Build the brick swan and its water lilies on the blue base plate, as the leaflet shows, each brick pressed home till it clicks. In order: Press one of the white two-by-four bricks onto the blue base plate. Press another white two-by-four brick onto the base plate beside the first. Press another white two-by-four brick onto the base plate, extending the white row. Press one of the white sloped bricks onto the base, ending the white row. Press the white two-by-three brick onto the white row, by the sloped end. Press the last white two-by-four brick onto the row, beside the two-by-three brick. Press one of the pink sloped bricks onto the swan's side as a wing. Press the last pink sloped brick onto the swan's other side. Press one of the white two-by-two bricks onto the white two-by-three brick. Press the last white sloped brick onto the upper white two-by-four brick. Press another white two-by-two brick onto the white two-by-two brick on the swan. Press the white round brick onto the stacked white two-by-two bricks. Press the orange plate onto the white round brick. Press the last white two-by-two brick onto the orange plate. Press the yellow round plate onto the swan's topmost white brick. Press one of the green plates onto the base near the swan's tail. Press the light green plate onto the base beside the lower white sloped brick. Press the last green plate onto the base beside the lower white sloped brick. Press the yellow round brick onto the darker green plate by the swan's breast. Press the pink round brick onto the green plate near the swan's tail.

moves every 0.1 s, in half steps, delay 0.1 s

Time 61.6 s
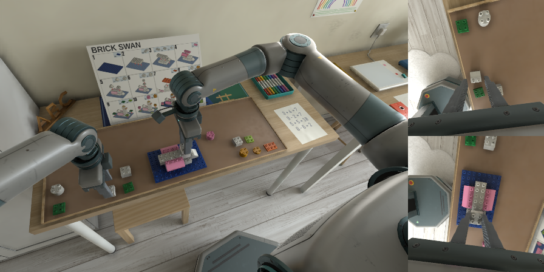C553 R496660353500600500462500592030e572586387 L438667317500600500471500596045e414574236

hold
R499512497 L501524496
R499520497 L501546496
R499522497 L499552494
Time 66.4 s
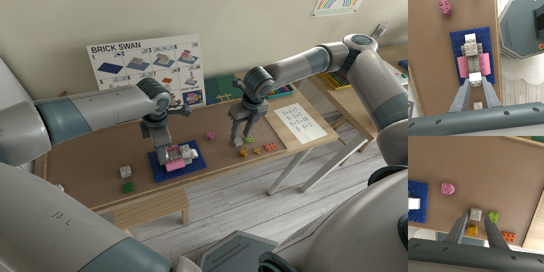C553 R548667374500600500591500542045e625588400 L476660345500600501538501408031e424570277

hold
hold
R499524497 L499512497
R501544496 L499520497
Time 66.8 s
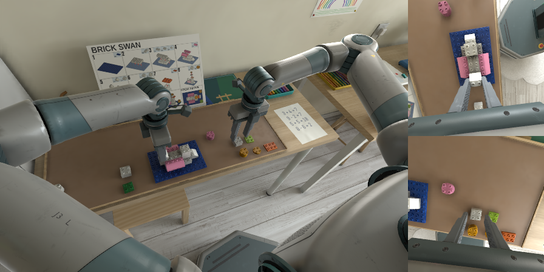C553 R547667374500600500591500542045e625588400 L476660345500600500538500407031e424570277

R501550496 L499522497
R499538497 L499518497
R499520497 L499522497
L498528496
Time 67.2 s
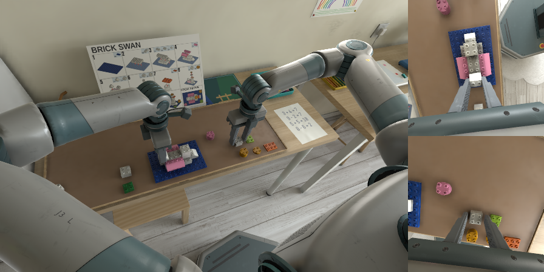C553 R548675374500600500591500542045e625593400 L476663345500600500538500407031e424572277

L498528496
R498502499500500500474 L498520496
R498502499 L498514496
L499506494
